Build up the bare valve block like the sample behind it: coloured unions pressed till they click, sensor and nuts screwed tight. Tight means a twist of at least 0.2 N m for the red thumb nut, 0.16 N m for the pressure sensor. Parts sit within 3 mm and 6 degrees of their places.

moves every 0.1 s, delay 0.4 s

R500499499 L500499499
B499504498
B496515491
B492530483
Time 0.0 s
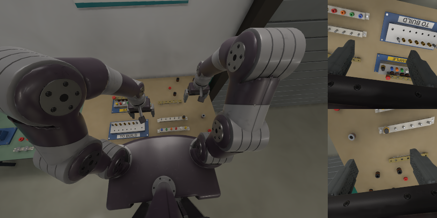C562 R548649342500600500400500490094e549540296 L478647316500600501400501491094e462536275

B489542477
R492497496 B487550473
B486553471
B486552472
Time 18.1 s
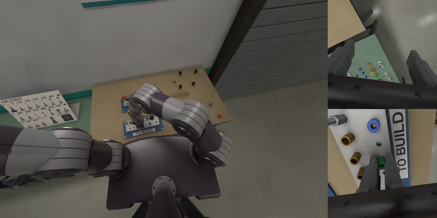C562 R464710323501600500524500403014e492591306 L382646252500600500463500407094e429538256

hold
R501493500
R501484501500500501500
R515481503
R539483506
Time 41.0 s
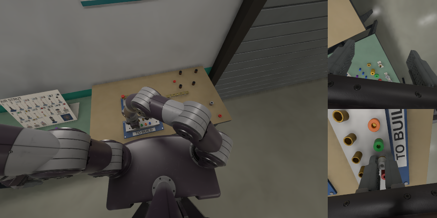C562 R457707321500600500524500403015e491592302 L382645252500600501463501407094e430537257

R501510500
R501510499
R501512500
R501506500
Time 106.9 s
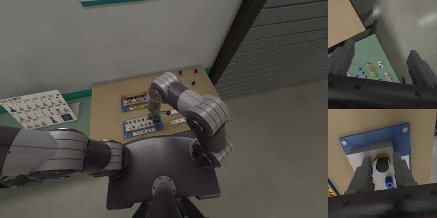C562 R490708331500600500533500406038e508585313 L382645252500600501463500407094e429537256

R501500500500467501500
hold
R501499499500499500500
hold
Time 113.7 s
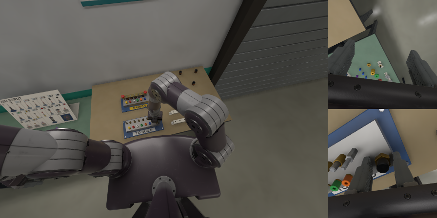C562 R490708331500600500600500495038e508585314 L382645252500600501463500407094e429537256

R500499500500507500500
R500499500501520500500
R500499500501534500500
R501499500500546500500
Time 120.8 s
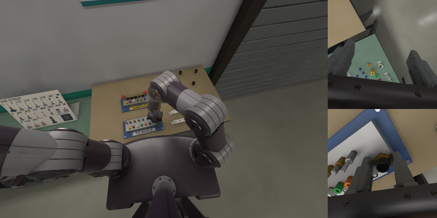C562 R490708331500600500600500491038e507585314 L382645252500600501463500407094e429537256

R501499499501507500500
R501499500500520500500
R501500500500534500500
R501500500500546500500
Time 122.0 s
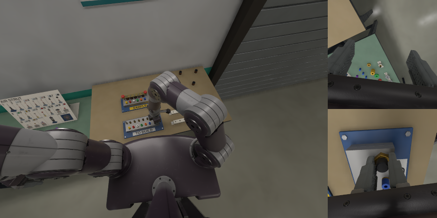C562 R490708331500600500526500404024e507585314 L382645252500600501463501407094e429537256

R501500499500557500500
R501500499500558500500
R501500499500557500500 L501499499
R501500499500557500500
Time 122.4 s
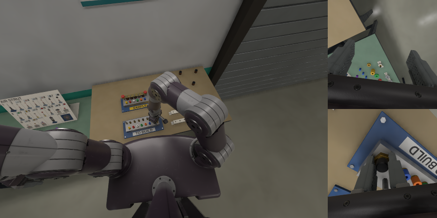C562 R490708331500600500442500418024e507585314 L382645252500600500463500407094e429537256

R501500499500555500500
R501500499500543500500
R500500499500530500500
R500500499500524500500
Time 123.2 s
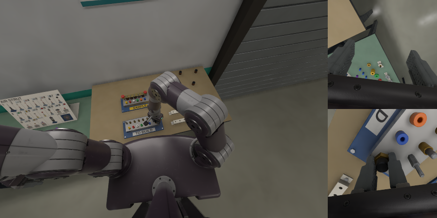C562 R490708331500600500413500550024e507585314 L382645252500600501463500407094e428537256

R501499500500500500500
hold
hold
hold
R501499499500500500518
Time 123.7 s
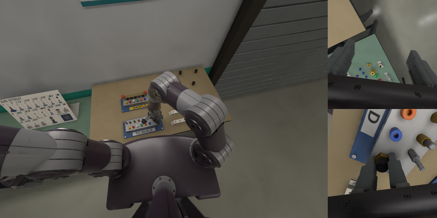C562 R490708331500600500423500563024e507585314 L381645252500600501463500407094e428537256

hold
hold
R501500500
R501499500
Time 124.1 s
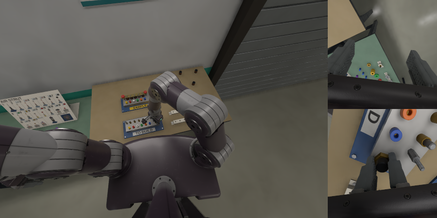C562 R490708331500600500423500563024e507585314 L382645252500600501463500407094e429537256

R500489500500501500500
R502477500500500500500
R520476506500488500500
R542482515500474500500
R557491521499465500500
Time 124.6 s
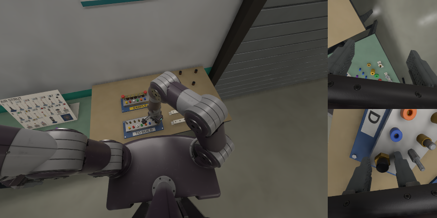C562 R490708331500600500423500563042e507585314 L382645252500600501463500407094e429537256

R564498524499461499500
R565502524500460499500
R565503523501459499500
R565503523501459499500
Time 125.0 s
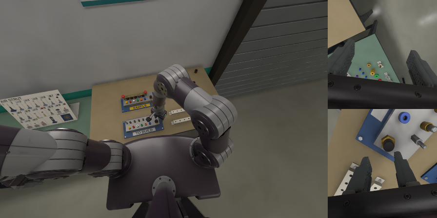C562 R499699334500600500412499548042e516577315 L382645252500600501463501407094e429537257

R565503523500460499500
R566503523500460499500
R567503524501459499500
R567503524501459499500
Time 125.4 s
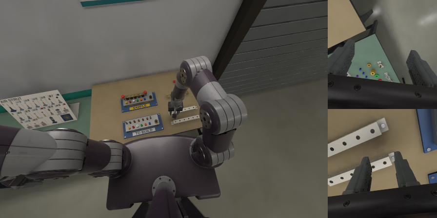C562 R523699343499600500400499497042e534576323 L382645252500600501463501407094e428537256

R566503524501460498500
R566503524501460498500
R565503523500460499500
R563504523500461499500
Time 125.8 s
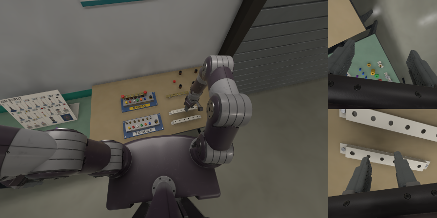C562 R555700356499600500426499433042e555579329 L381645252500600501463501407094e428537256

R560506522501463499500
R547510516501472499500
R530513510501482499500
R515509505501491499500
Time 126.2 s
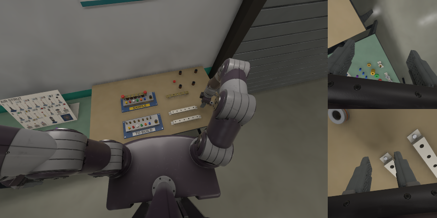C562 R583702367499600499478499402042e572586331 L381645252500600501463501407094e428537256

hold
R500500499501499499500
hold
hold
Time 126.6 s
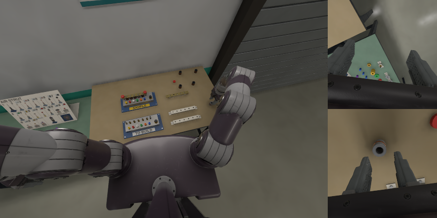C562 R602706374499600499521500402042e583597333 L381645252500600501463500407094e428537256

R500509500
R499518500
R499521501
R499519501
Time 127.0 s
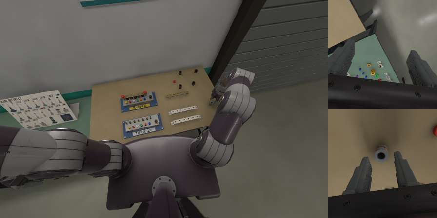C562 R604707375500600500524500403042e584598333 L381645252500600500463500407094e428537256

R499510500
hold
R500499499
hold
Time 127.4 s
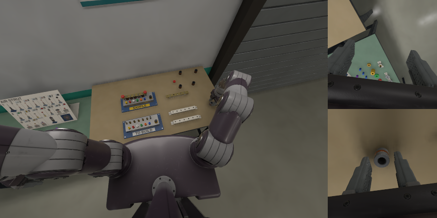C562 R604712375500600500524500403042e584604334 L381645252500600501463500407094e428537256

R500499499500500500460
R500499500500500500460
R500499500500500500469
hold
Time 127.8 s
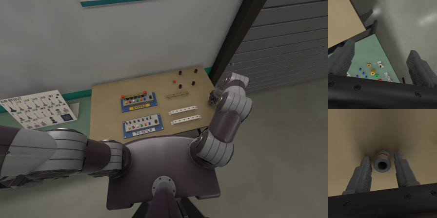C562 R603716375500600500524500403042e584606334 L381645252500600500463500407094e428537256

hold
R500496499
R498492498
R487483495
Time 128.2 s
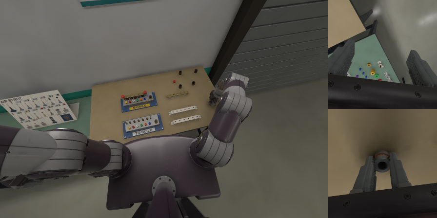C562 R603716375500600500524500403027e584606334 L381645252500600500463500407094e428537256

R472475491
R454476486
R440481482
R435486480
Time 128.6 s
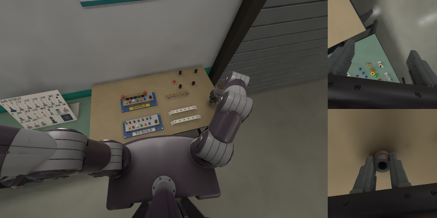C562 R602714374500600500524500403027e583605334 L381645252500600500463500407094e428537256

R435489480
R434489480
R434489480
R435489480
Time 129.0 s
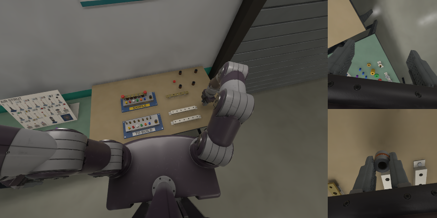C562 R584705370501600501524501403027e572590333 L381645252500600500463500407094e428537256

R435489480
R435489480
R434489480
R435489480499500501500e458493481
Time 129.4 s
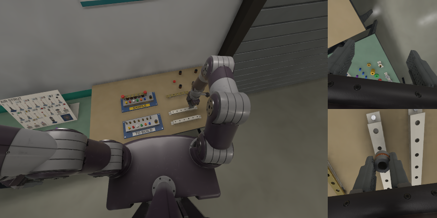C562 R552700360501600501524500403027e554581331 L381645252500600500463500407094e428537256

R435489480
R434489480
R434489481
R435490481
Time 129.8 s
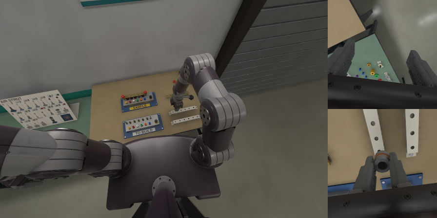C562 R523695351501600501524500403027e535575325 L382645252500600500463500407094e428537256

R436491481
R437496481
R443503483
R461512488
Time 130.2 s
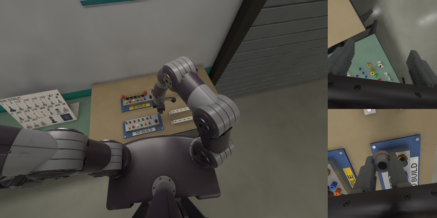C562 R494690343501600500524500403027e517572316 L382644252500600500463500407094e429536256

R480517493
R493512498
hold
hold
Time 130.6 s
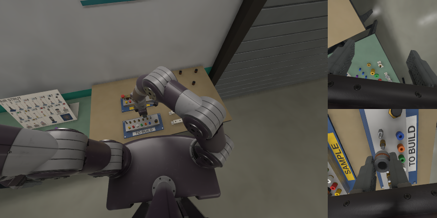C562 R469690335501600500524500403027e503576310 L382644252500600500463500407094e430536257

hold
R501501498
R501503498
R501505499
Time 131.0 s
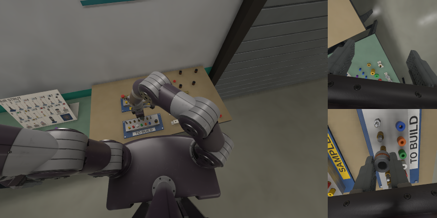C562 R466694334500600500524500403027e499581309 L382644252500600500463500407094e430536256

R501507499
R501509499
R501509500
R501509500
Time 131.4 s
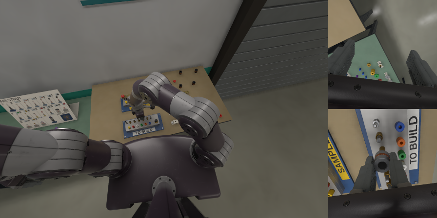C562 R466695334500600500524500403027e499581309 L382644252500600501463501407094e430536256

R501510500
R501513500
R500513500
R500508499
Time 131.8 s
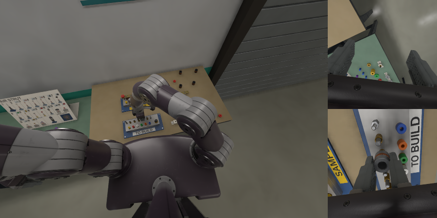C562 R466699334500600500524500403027e498584310 L382644252500600501463500407094e430536256

R501502499
hold
hold
hold
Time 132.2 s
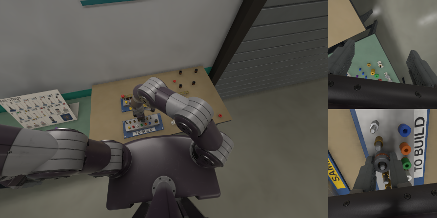C562 R465705334500600500524500403027e496589311 L382644252500600501463500407094e430536256

R501499500500500500515
hold
hold
hold
R501498499
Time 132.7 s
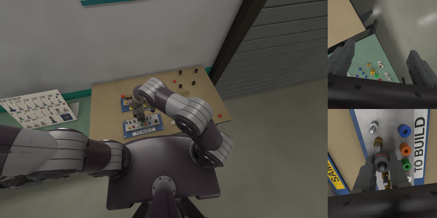C562 R465705334500600500524500403027e496590311 L382644252500600501463500407094e430536256

R501490499
R504480500
R519472500500503500500
R537470500500506500500
R553481500500509500500
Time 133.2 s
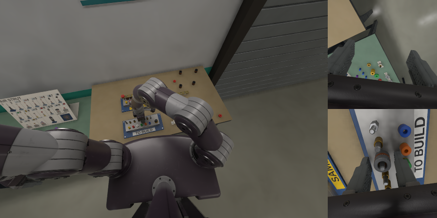C562 R465705334500600500524500403042e496589311 L382644252500600501463500407094e430536256

R565495500500511499500
R568502499500511499500
R568503499500511499500
R568504500500511499500
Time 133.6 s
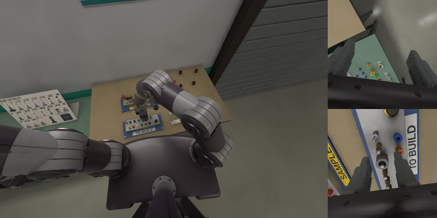C562 R474694334499600500520500402042e503578310 L382644252500600501463501407094e430536256

R568504500499511499500
R569504500500511499500
R568504499500511499500
R568504499500511499500
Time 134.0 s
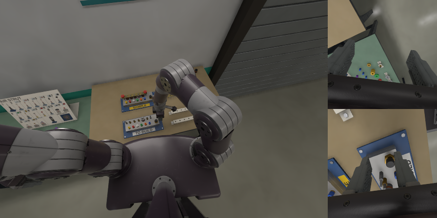C562 R502693334499600500503500400042e518571314 L382644252500600501463501407094e429536256

R568504500500511499500e550504503 Le500499500
R569504500500511499500
R568504500500512499500
R568504500500512499500
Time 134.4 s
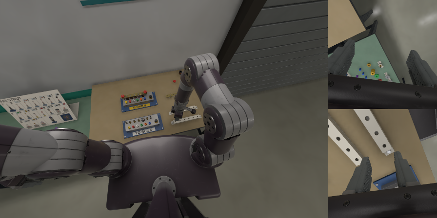C562 R528695335499600500488500401042e537570319 L382644252500600501463501407094e429536256

R568505500500511499500
R566508500500510499500
R559512500500509499500
R542515500500507498500
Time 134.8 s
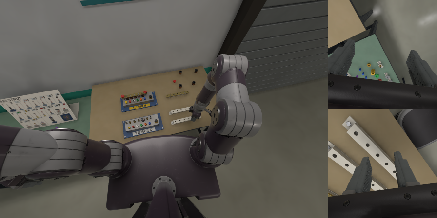C562 R557697335499600500471500404042e559572321 L382644252500600501463501407094e429537256

R523517499500504498500
R510511500
hold
hold
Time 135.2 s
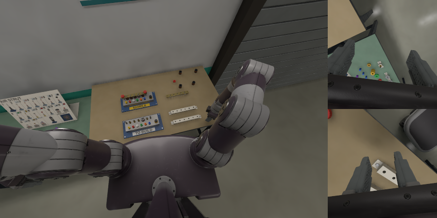C562 R588701336498600500455499411042e579577318 L381644252500600501463501407094e428537256

hold
R500500499
B502497506
B504492517
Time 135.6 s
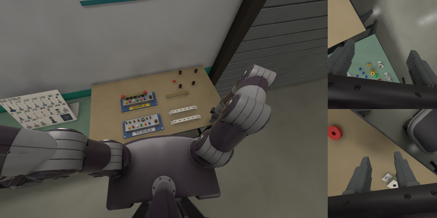C562 R594706336500600500452500413042e584582318 L381644252500600501463500407094e428536256

B507487529
B510482539
B513478549
B515474557
